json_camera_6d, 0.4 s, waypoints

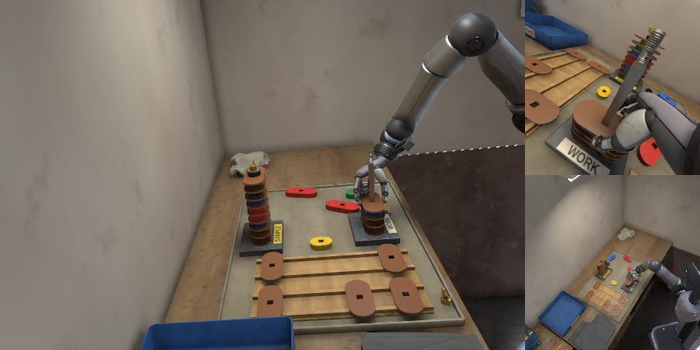R 279 65 1147, 11 99 -8, -99 11 7, 32, tips 13 9 105, 12 70 105, 5 37 55, -8 35 49. Base. Camera 622, -11 -92 -38
{"arm": {"position": [0.279, 0.065, 1.147], "rotation": [-0.081, -0.070, -0.994, -0.991, 0.115, 0.072], "gripper": 0.032, "thumb": [0.013, 0.009, 0.105], "index": [0.012, 0.070, 0.105], "middle": [0.005, 0.037, 0.055], "ring": [-0.008, 0.035, 0.049]}, "base": [0.000, 0.000, 0.000]}

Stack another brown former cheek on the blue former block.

{"arm": {"position": [0.276, 0.035, 1.152], "rotation": [-0.062, -0.070, -0.996, -0.992, 0.116, 0.054], "gripper": 0.038, "thumb": [0.013, 0.006, 0.105], "index": [0.013, 0.074, 0.105], "middle": [0.005, 0.037, 0.055], "ring": [-0.008, 0.034, 0.049]}, "base": [0.000, 0.000, 0.000]}
